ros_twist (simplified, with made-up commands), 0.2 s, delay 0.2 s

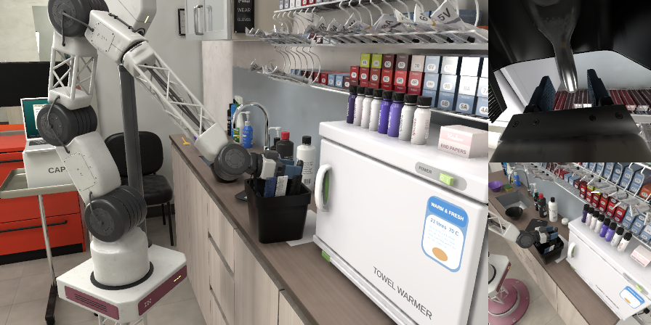R 572 186 193, 76 62 -17, -63 77 -2, 56. Camera 971 -869 554, -45 84 -29, 88 47 0

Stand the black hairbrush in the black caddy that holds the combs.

twist: {linear: {x: -0.120, y: -0.097, z: 0.085}, angular: {x: 0.00, y: 0.00, z: 0.00}}
gripper: {position: 0.056}
